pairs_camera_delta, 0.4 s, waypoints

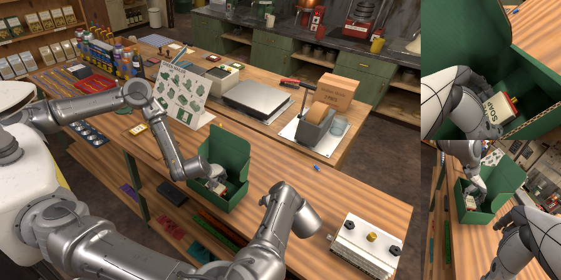R 190 267 861, -2 70 72, -19 -71 68, 74, tips 9 -10 133, 16 112 134, 6 47 80, -11 43 71. L 29 205 1130, -1 76 65, -63 50 -59, 50, tips 13 -16 134, 25 -82 135, 6 -82 136, -11 -82 131. Base. Camera 935, 0 -76 -65

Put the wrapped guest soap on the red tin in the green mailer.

R: position x=+0 y=+0 z=+0 grip=-1 thumb thumb_x=+0 thumb_y=+0 thumb_z=+0 index index_x=+0 index_y=+0 index_z=+0 middle middle_x=+0 middle_y=+0 middle_z=+0 ring ring_x=+0 ring_y=+0 ring_z=+0 | L: position x=+0 y=+0 z=+0 rotation rx=+0.0 ry=+0.5 rz=+0.3 grip=+2 thumb thumb_x=+0 thumb_y=+1 thumb_z=+0 index index_x=+0 index_y=-1 index_z=+0 middle middle_x=+0 middle_y=-1 middle_z=+0 ring ring_x=+0 ring_y=-1 ring_z=+0 | base forward=+0 left=+1 turn_left=+0.0
